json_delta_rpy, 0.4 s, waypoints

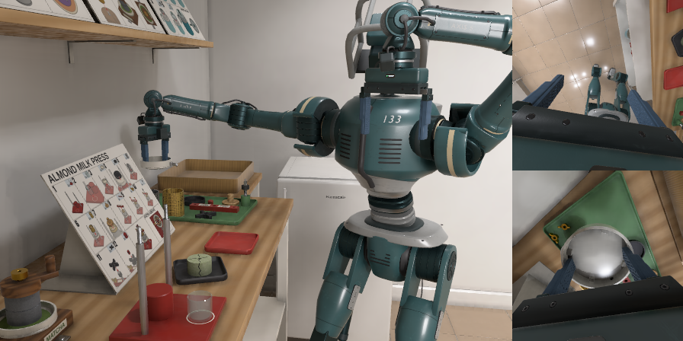R 250 -737 169, 1 0 -100, -99 -13 -1, 82. L 375 182 362, 0 0 -100, 0 -100 0, 110. Base. Camera 1274 596 491, -74 -64 -21, -65 76 0

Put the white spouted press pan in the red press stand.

{"right": {"position": {"x": 51.3, "y": 84.3, "z": 28.8}, "rotation": {"roll": 0.3, "pitch": 0.0, "yaw": -0.5}, "grip": 0.76}, "left": {"position": {"x": -0.2, "y": -0.1, "z": 0.8}}, "base": {"forward": 0.2, "left": 0.3, "turn_left": 0.0}}
